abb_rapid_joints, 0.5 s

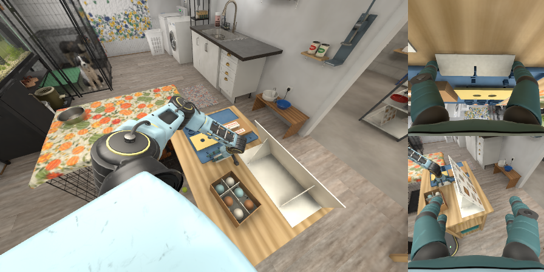R joints 11 41 23 113 -87 90 -127, 477 -286 391, 47 73 -49, 84 -55 -2, 112, tips 19 -66 131, 19 66 131, -19 66 131, -19 -66 131. L joints 65 45 -106 82 52 -71 44, 475 353 21, 9 43 -90, -98 19 0, 112, tips 18 69 130, 19 -72 128, -19 -92 115, -19 92 115. Torso joints 850. Base. Head 52 49. Camera 102 61 707, 41 52 -75, 78 -62 0
T_ROB_R: MoveAbsJ [11.5,40.8,22.7,112.9,-87.0,90.2,-127.5], vmax, fine, tool0;
T_ROB_R: g_MoveTo 111.7;
T_ROB_R: Set_thumb [18.6,-65.9,131.2];
T_ROB_R: Set_index [18.6,65.7,131.2];
T_ROB_R: Set_middle [-18.6,65.7,131.2];
T_ROB_R: Set_ring [-18.6,-65.7,131.2];
T_ROB_L: MoveAbsJ [65.3,45.0,-106.4,81.8,51.8,-71.1,44.0], vmax, fine, tool0;
T_ROB_L: g_MoveTo 111.7;
T_ROB_L: Set_thumb [18.5,69.0,129.8];
T_ROB_L: Set_index [18.6,-71.8,128.5];
T_ROB_L: Set_middle [-18.6,-91.7,115.3];
T_ROB_L: Set_ring [-18.6,91.7,115.1];
Set_torso [849.5];
Set_base [0.0,0.0,0.0];
Set_head [51.5,48.8];

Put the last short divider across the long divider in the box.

T_ROB_R: MoveAbsJ [11.6,40.9,22.5,112.8,-87.1,90.2,-127.5], vmax, fine, tool0;
T_ROB_L: MoveAbsJ [65.3,44.8,-106.4,81.5,51.9,-71.0,43.9], vmax, fine, tool0;
T_ROB_L: g_MoveTo 106.6;
T_ROB_L: Set_thumb [19.5,57.7,134.3];
T_ROB_L: Set_index [18.6,-64.0,131.7];
T_ROB_L: Set_middle [-18.6,-91.4,115.4];
T_ROB_L: Set_ring [-18.6,91.9,115.0];
